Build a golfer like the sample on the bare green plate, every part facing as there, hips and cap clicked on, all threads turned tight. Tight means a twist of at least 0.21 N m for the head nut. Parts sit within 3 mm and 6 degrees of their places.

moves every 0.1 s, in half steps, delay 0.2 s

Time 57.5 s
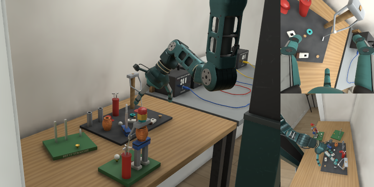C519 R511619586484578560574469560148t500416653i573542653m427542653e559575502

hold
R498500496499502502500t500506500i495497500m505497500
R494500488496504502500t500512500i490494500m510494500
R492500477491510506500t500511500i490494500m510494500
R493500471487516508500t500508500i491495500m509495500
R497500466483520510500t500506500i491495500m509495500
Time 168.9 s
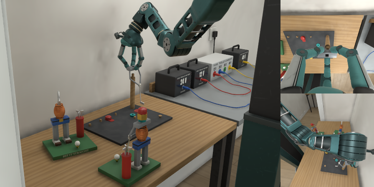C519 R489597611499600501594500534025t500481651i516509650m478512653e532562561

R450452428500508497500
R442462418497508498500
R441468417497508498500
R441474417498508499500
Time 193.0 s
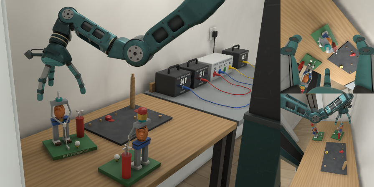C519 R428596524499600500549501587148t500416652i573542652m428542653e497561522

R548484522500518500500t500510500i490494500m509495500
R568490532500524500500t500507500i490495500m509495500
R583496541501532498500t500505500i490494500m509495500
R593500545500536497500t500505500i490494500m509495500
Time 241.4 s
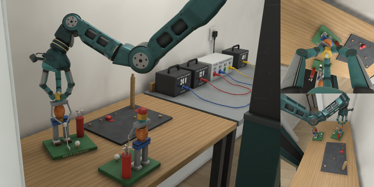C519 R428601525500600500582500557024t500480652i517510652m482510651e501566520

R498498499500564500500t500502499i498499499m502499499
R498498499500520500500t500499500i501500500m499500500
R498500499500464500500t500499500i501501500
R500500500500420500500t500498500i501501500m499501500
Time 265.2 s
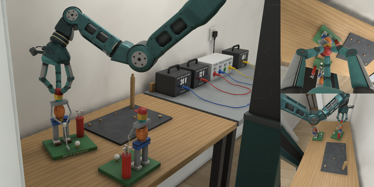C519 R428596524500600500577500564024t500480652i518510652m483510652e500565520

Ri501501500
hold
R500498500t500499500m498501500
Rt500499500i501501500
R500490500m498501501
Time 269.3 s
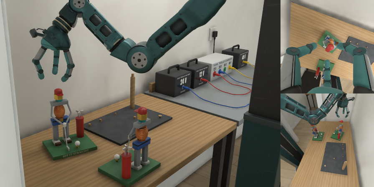C519 R425582522483598503578512561069t500456653i537521652m463521653e501566518

R483496476504506537500
R481498475502506536500t500499500
R482498473500506534500
R484498477501506530500
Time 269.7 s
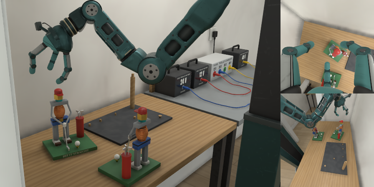C519 R422579517457590507576531558083t500450653i543525652m457525653e510574513

R488500479502504526500
R488500482501504520500
R489502485501502513500
R491502489500500507500
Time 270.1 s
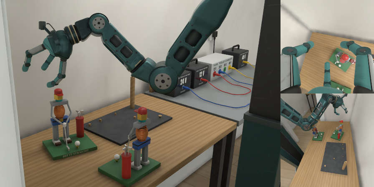C519 R418578512439579510569547555083t500450653i543525652m457525653e518579509

R492502490499500504500
hold
hold
hold
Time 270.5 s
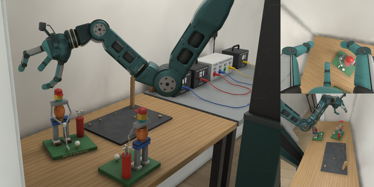C519 R416578509434574511566551554083t500450653i543525652m457525653e521581507

hold
hold
hold
hold
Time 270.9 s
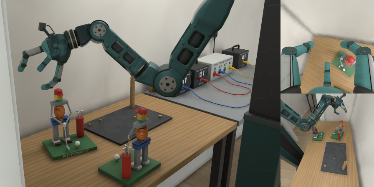C519 R416578509434574511566551554083t500450653i543525652m457525653e521581507

hold
hold
hold
hold
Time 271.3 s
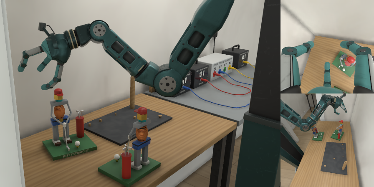C519 R416578509434574511566551554083t500450653i543525652m457525653e521581507

done
